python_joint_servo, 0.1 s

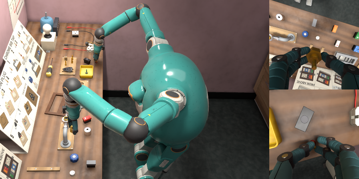R joints 33 102 -49 103 -100 56 -60, 373 -573 37, 12 -21 -97, -15 -97 19, 1, tips 0 -7 145, 12 15 147, -12 7 146. L joints 112 82 -80 100 -70 96 146, 458 298 302, 1 0 -100, -21 98 0, 22, tips 0 22 145, 12 -17 146, -12 -18 146. Torso joints 466. Base. Camera 362 1263 1381, -11 -74 -66, -99 8 8
right.servo_j([0.575, 1.777, -0.852, 1.796, -1.750, 0.985, -1.042])
right.gripper.move(0.001)
right.move_thumb(0.000, -0.007, 0.145)
right.move_index(0.012, 0.015, 0.147)
right.move_middle(-0.012, 0.007, 0.146)
left.servo_j([1.950, 1.424, -1.397, 1.748, -1.221, 1.675, 2.541])
left.gripper.move(0.022)
left.move_thumb(0.000, 0.022, 0.145)
left.move_index(0.012, -0.017, 0.146)
left.move_middle(-0.012, -0.018, 0.146)
torso.move(0.466)
base.move(0.000, 0.000, 0.000)

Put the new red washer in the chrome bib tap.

right.servo_j([0.578, 1.786, -0.849, 1.801, -1.742, 0.989, -1.043])
right.gripper.move(0.000)
right.move_thumb(0.000, -0.001, 0.143)
right.move_middle(-0.012, -0.001, 0.142)
left.gripper.move(0.007)
left.move_thumb(0.000, 0.004, 0.138)
left.move_index(0.012, -0.004, 0.141)
left.move_middle(-0.012, -0.001, 0.139)
